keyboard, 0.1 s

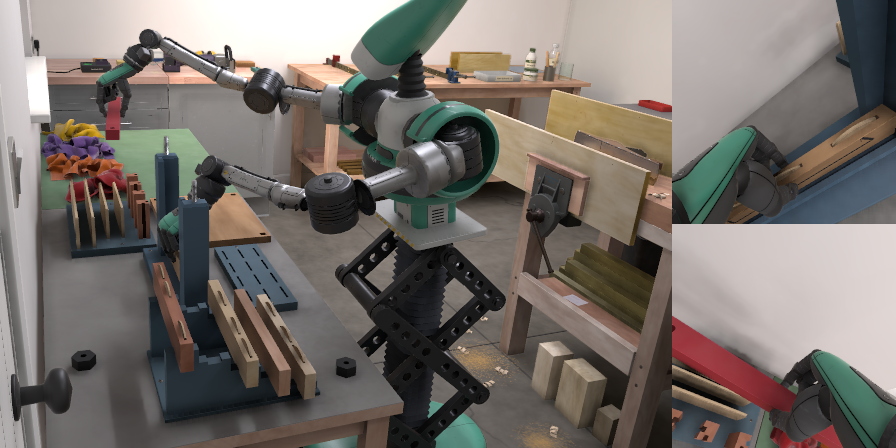R -576 432 1847, 0 100 -1, -97 0 -24, 15, tips 15 25 124, 16 66 125, 7 45 63, -10 43 56, -22 42 51. L -317 656 1428, 6 100 2, 92 -7 39, 8, tips 15 -28 124, 16 -56 125, 6 -45 63, -11 -43 56, -22 -42 51. Base. Camera 737, 2 36 93, 100 -6 0

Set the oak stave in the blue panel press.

R> x15 L> f3 x8
